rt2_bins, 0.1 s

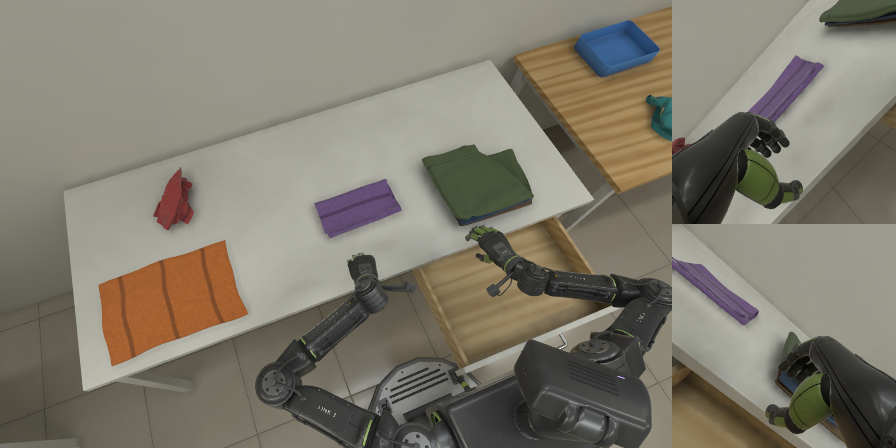R 448 -226 887, 42 3 -91, 90 11 42, 46, tips 15 16 124, 21 77 125, 4 78 125, -13 78 122, -27 80 110. L 481 123 906, 6 0 -100, -96 26 -5, 47, tips 15 -16 124, 21 -78 125, 4 -78 125, -13 -78 121, -27 -80 109. Base. Camera 149 324 2066, 41 -14 -90, -36 -93 -2

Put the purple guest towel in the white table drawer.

0 138 140 131 127 134 131 131 128 128 128 128 128 128 128 128 128 128 128 128 128 128 128 136 129 128 130 126 128 130 128 128 128 128 128 128 128 128 128 128 128 128 128 128 128 128 128 128
